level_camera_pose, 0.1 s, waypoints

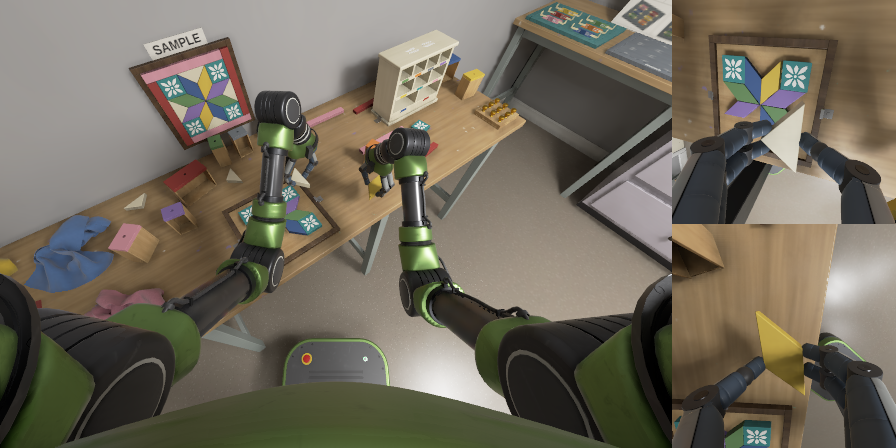R 122 655 517, 0 100 1, 71 0 -71, 37, tips 0 -28 146, 12 26 146, -12 27 146. L -112 583 494, -21 97 -12, 78 24 58, 28, tips 0 23 145, 12 -22 146, -12 -22 146. Base. Head 0 60. Camera 747, 0 87 50, 100 0 0
R531664379500600501571500429037t500500500i500500500m500500500 L472646373479597488578524558028t500500500i500500500m500500500 B500500500 E500500

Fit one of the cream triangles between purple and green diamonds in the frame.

R531664379500600501571501429023t500509498i500492498m500493498 L472657373480597489577523559014t500491497i500508497m500507498 E501500
